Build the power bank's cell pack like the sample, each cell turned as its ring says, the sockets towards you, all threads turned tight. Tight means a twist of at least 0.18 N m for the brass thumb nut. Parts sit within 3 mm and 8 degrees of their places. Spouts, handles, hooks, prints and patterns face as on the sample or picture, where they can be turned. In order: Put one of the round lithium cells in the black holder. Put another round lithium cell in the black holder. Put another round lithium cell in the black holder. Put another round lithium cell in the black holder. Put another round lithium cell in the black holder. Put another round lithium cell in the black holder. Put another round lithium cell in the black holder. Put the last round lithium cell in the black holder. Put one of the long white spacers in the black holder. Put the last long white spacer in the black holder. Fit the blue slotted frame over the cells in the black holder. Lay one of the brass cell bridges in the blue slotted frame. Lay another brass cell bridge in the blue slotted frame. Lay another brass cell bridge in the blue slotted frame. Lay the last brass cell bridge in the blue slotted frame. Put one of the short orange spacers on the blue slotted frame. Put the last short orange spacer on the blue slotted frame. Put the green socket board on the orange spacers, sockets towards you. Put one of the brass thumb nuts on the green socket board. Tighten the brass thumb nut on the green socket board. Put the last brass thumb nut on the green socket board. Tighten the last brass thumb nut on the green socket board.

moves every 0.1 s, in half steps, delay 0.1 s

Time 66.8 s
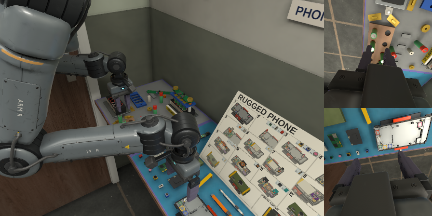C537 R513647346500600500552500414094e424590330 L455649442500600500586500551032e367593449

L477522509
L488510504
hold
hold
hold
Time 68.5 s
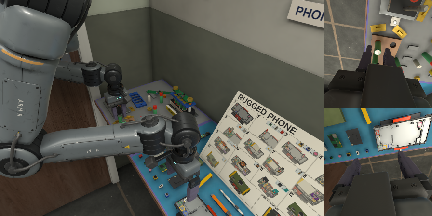C537 R513647346500600500552500414094e424590330 L451661444500600500586500551025e362591444

hold
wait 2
L500484500
L501464504
L505446521
L507434541
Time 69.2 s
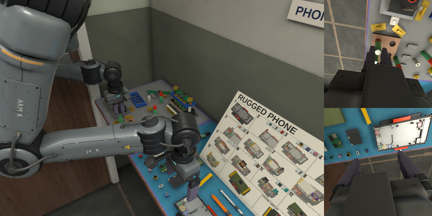C537 R513647346500600500552500414094e424590330 L451657444500600500586500551017e361591445

L510426556
L510426566e519508479
L506428571e525510480
L499432572e525510490
L487458578e522508489
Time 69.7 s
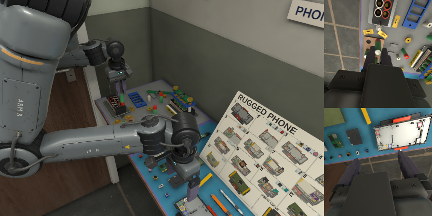C537 R513647346500600500552500414094e424590330 L453637460500600500586500551017e365592441

L476492583e516506481
L464528577
L458552569
L452560561
L452556553
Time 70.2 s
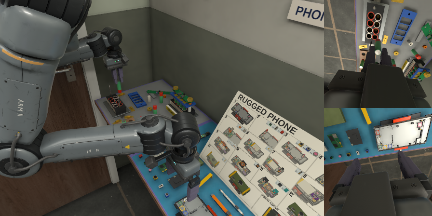C537 R513647346500600500552500414094e424590330 L445637481500600499586500551017e370594433

L462542539
L476528525
L489514513
L496504505
hold
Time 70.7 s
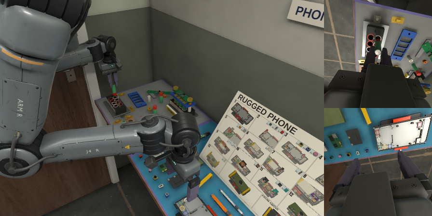C537 R513647346500600500552500414094e424590330 L437647490500600500586500551017e374594426

hold
L499510498
L499520498
L499520498
L500516500
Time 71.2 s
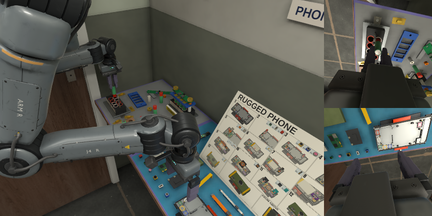C537 R513647346500600500552500414094e424590330 L436650490500600500586500551017e374594426

L500514500
L500512500
L500508500
hold
hold
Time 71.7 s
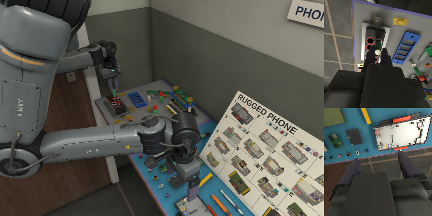C537 R513647346500600500552500414094e424590330 L436653490500600500586500551017e375594425

hold
L500510500
L500520500
L500520500
L500516500500500500510
L500510500500500500507
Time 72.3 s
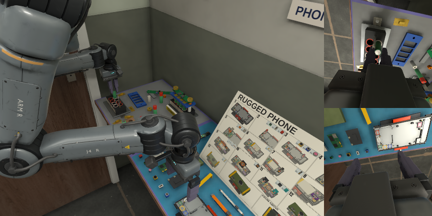C537 R513647346500600500552500414094e424590330 L436657490500600500586500551017e376594424

hold
hold
hold
hold
hold
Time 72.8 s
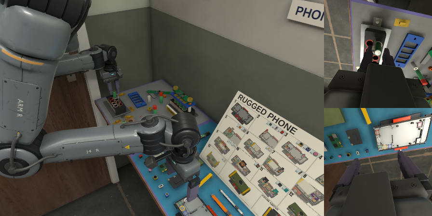C537 R513647346500600500552500414094e424590330 L436658490500600500586500551024e376594424

hold
L500482500
L502464496500500500505
L508448477
L515436455500500500508
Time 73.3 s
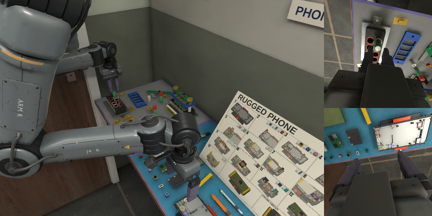C537 R513647346500600500552500414094e424590330 L437652489500600500586500551024e375594425

L522434438
L528440426
L532458414
L533480405
L534498403
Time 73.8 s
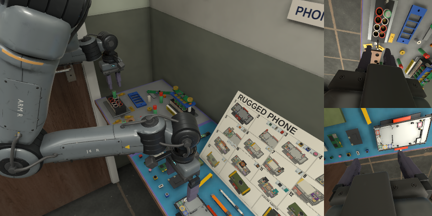C537 R513647346500600500552500414094e424590330 L444637469500600501586500551032e361591435

L535512404
L535528407
L535540411
L532552421
L526558433
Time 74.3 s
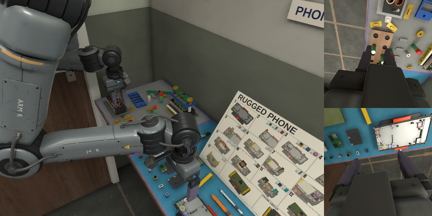C537 R513647346500600500552500414094e424590330 L453644444499600501586500551032e363591449

L520548452
L512532469
L507514485
L502504496
hold
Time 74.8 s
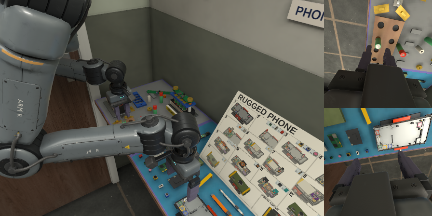C537 R513647346500600500552500414094e424590330 L457653434500600500586500551032e368593451

L500500500
L502502499
L500516500
L500530500
L500534500
L500532500
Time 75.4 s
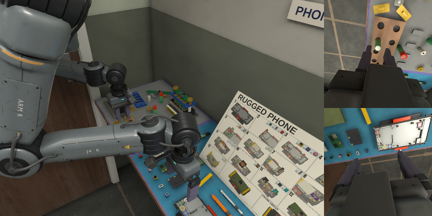C537 R513647346500600500552500414094e424590330 L457657434500600500586500551032e368594450

L500518500
L500506500
hold
L500500500500498500481
hold
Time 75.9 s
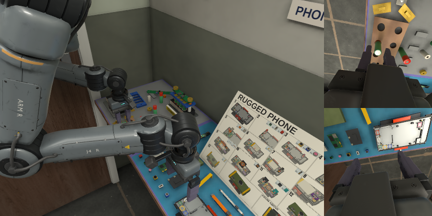C537 R513647346500600500552500414094e424590330 L457661434500600500586500551032e369594448

hold
hold
hold
hold
hold
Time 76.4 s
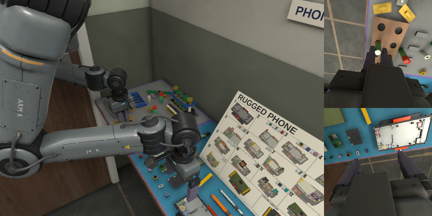C537 R513647346500600500552500414094e424590330 L457661434500600500586500552017e369594448

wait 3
L501482502
L500466507
L505458535
L509458565
L506462584
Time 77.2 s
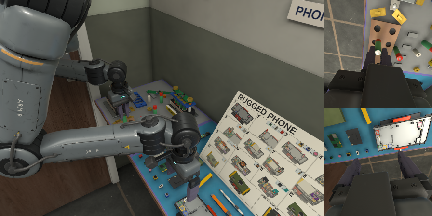C537 R513647346500600500552500414094e424590330 L458654440500600500586500552017e368593449

L499468596e502500457
L489470599e505500455
L480472597e508502463
L465480593e506500464
L450490589e506498459
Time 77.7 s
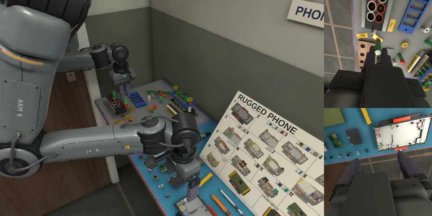C537 R513647346500600500552500414094e424590330 L455645466500600499586500552017e369594437

L443504579e507496458
L442514568e509496461
L454516550e510496473
L469512532e508498484
L487508516e502500496
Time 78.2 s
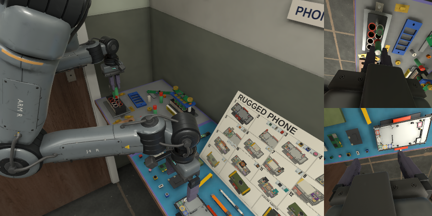C537 R513647346500600500552500414094e424590330 L440647484500600499585500552017e372593425

L496502505e498500501
Le498500501
L502500499
hold
hold
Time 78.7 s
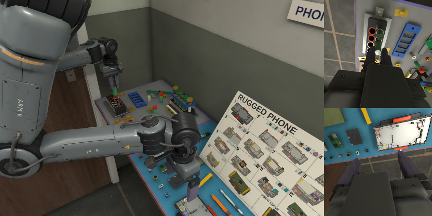C537 R513647346500600500552500414094e424590330 L439648485500600500586500552017e372593424

hold
L500508500
L502518499
L502518499
L500516500
L500514500
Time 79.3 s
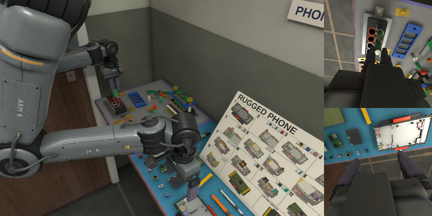C537 R513647346500600500552500414094e424590330 L440651485500600500586500552017e373593424

L500512500
hold
hold
hold
L500510500
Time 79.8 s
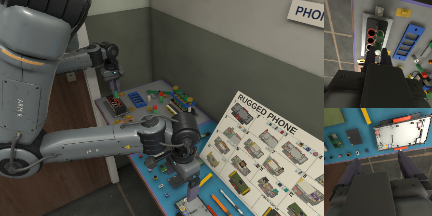C537 R513647346500600500552500414094e424590330 L440653485500600500586500552017e373593424

L500520500
L500520500
L500518500500500500510
L500510500500500500507
hold
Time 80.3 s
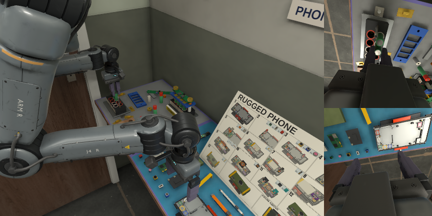C537 R513647346500600500552500414094e424590330 L440657485500600500586500552017e374593424

hold
hold
hold
hold
hold
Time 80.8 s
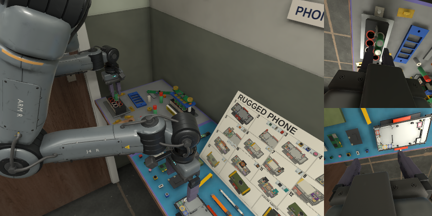C537 R513647346500600500552500414094e424590330 L439658485500600500586500552024e374593424

hold
L502484499
L504466495500500500508
L520454476
L538448453
L551458437
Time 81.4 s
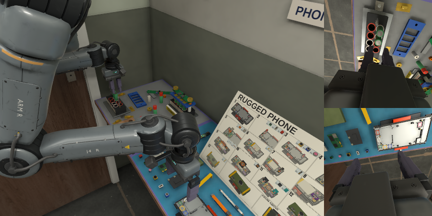C537 R513647346500600500552500414094e424590330 L443650481500600500586500552025e371593425

L558474427
L562494422
L564510421499500498500
L564522421
L565526422
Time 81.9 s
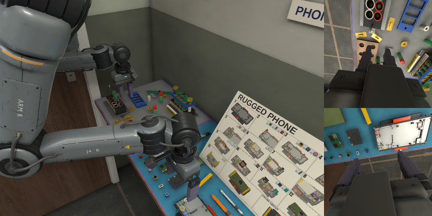C537 R513647346500600500552500414094e424590330 L459647460500600500586500552032e370594440

L563526426
L556526431
L544520447
L527512466
L513506484
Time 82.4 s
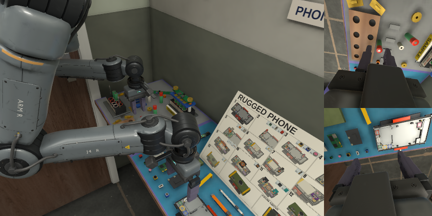C537 R513647346500600500552500414094e424590330 L473653443500600500586500552032e382597446

hold
hold
hold
L504508499
L507516500
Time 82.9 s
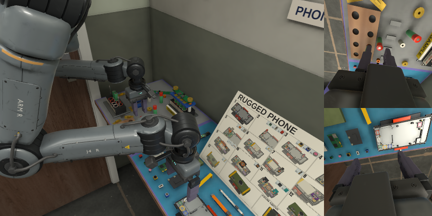C537 R513647346500600500552500414094e424590330 L474654442500600500586500552032e384598446

L508524501
L507528503
L503526500
L502520499
L500512500
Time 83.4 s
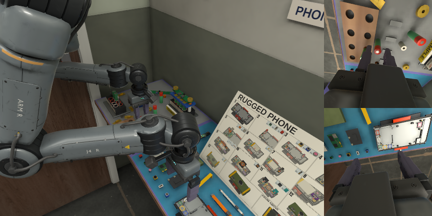C537 R513647346500600500552500414094e424590330 L476660442500600500586500552032e386598444

L500504500
hold
L500500500500500500481
hold
hold
hold
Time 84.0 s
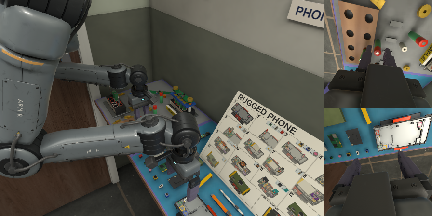C537 R513647346500600500552500414094e424590330 L476661442500600500586500552024e386598444

hold
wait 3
L500482500
L497464502
L483450522
L466440539
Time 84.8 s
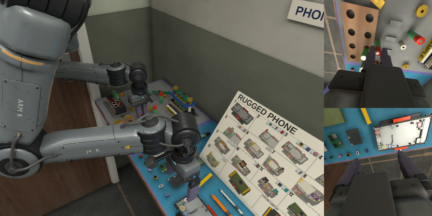C537 R513647346500600500552500414094e424590330 L476657442500600500586500552017e386598445

L452436553
L448438561e456490490
L446440563
L446440563
L444446566
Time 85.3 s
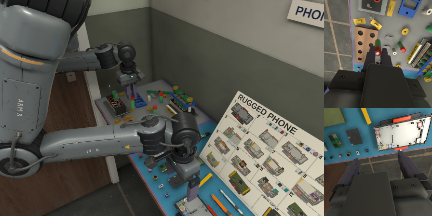C537 R513647346500600500552500414094e424590330 L463640456501600500586500552017e374595443

L441458569
L441488569
L445522564
L459556549
L474576533
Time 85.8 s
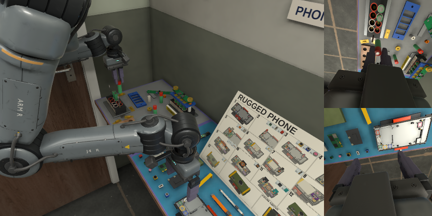C537 R513647346500600500552500414094e424590330 L447634475500600499586500552017e368593435

L485566520
L491544511
L495522503
L498506501
hold
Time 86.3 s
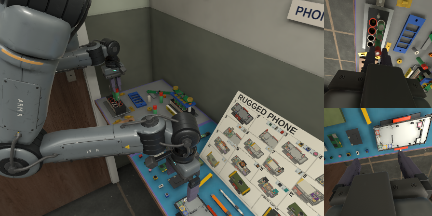C537 R513647346500600500552500414094e424590330 L443648480500600500586500552017e369592428

hold
hold
L500510500
L502518499
L502518499
L500516500
